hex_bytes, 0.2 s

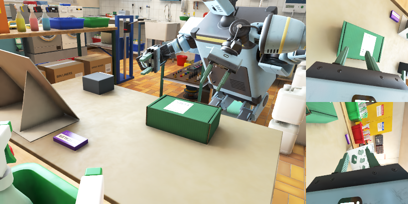R -31 242 956, -46 14 -88, -7 -99 -12, 50. L 219 244 752, -44 85 -30, -84 -28 47, 50. Base. Camera 415, 2 39 92, 100 -5 0

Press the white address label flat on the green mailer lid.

8008008008008008008B48566D47318008008008AA800800800
